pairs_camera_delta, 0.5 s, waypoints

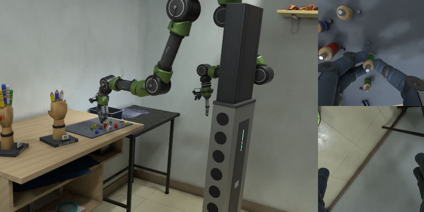R 270 -2 1991, -10 73 67, -31 -66 68, 126, tips 0 -75 146, 12 74 147, -12 74 147. L -338 72 1870, -7 97 22, -61 -21 76, 6, tips 0 11 145, 12 -12 147, -12 -11 146. Base. Camera 552, 7 -97 -22

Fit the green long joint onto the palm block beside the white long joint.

R: position x=+0 y=+0 z=+0 index index_x=+0 index_y=+0 index_z=+0 middle middle_x=+0 middle_y=+0 middle_z=+0 | L: position x=-24 y=-84 z=-85 rotation rx=-3.0 ry=-9.0 rz=+2.0 grip=-6 thumb thumb_x=+0 thumb_y=-10 thumb_z=-5 index index_x=+0 index_y=+10 index_z=-4 middle middle_x=+0 middle_y=+8 middle_z=-4 | base forward=+0 left=+0 turn_left=+0.0
